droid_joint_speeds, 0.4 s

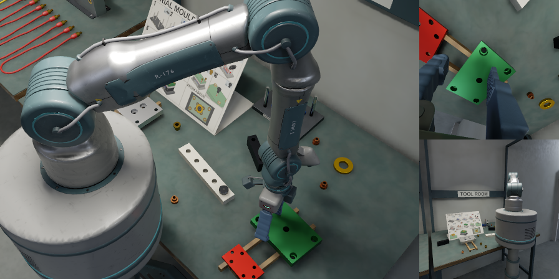R joints 40 62 118 -17 -3 50, 370 -282 80, 6 -3 -100, 95 29 5, 74. Torso joints 438. Base. Camera -175 -593 1156, 43 44 -79, 71 -70 0

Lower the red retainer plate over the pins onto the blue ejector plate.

[0.51, 0.08, 0.24, -0.16, -0.38, 0.30, 0.18, 0.000, 0.000, 0.000, 0.000]
